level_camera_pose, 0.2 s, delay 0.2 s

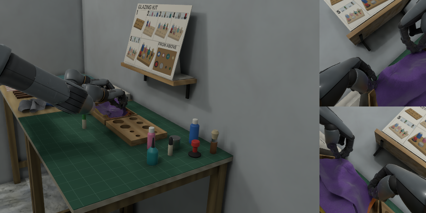R -168 469 1385, 37 84 39, 58 -53 61, 0, tips 16 42 123, 24 51 124, 6 53 123, -13 42 59. L -247 466 1532, 49 85 21, -78 53 -32, 0, tips 16 -42 123, 25 -58 123, 6 -56 124, -13 -42 59. Base. Camera 531, 1 32 95, 100 -5 0
R458617596537584539558447561000t500500500i500500500m500500500r500500500 L438617633549585521422553468000t500500500i500500500m500500500r500500500 B500500500

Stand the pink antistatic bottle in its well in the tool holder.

R458617596537584539558446561030t501482501i502518501m500517501r500499508 L438617633549585521421553468029t501518500i501488501m500487500r500502507
